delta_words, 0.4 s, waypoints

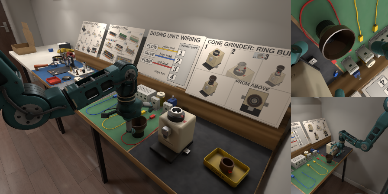R -45 415 571, 14 79 59, 17 -61 77, 109, tips 0 -63 152, 54 31 152, -55 32 152. Base. Camera 1355, 0 49 87, 100 1 0

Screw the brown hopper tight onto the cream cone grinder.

R right 4 down 75 away 45 tipnear 2 ccw 4 tipleft 1 open 1t500500500i500500500m500500500 B500500500
